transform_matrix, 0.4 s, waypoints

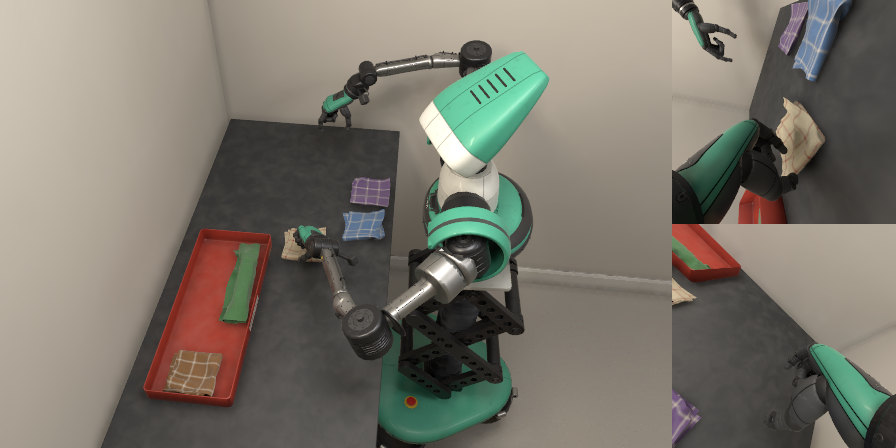R 421 -423 1020, 0 1 -100, 98 17 0, 47, tips 15 4 124, 15 89 125, 6 43 74, -10 40 66, -21 39 59. L 465 8 887, 50 -6 -86, 0 100 -7, 19, tips 15 -23 124, 15 -71 125, 6 -44 74, -10 -40 66, -22 -40 59. Base. Camera 229 1108 2229, 8 -67 -74, -99 -12 0
right matrix: -0.173 0.985 0.000 0.421 0.985 0.173 0.009 -0.423 0.009 0.001 -1.000 1.020; gripper: 0.047; thumb: 0.015 0.004 0.124; index: 0.015 0.089 0.125; middle: 0.006 0.043 0.074; ring: -0.010 0.040 0.066; little: -0.021 0.039 0.059
left matrix: -0.867 0.003 0.499 0.465 -0.030 0.998 -0.058 0.008 -0.498 -0.065 -0.865 0.887; gripper: 0.019; thumb: 0.015 -0.023 0.124; index: 0.015 -0.071 0.125; middle: 0.006 -0.044 0.074; ring: -0.010 -0.040 0.066; little: -0.022 -0.040 0.059
base: 0.000 0.000 0.000

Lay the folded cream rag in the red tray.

right thumb: 0.015 0.005 0.124
left matrix: -0.867 0.005 0.499 0.461 -0.029 0.998 -0.059 0.008 -0.498 -0.066 -0.865 0.863; index: 0.015 -0.070 0.125; middle: 0.006 -0.044 0.075; ring: -0.010 -0.040 0.067; little: -0.021 -0.040 0.058
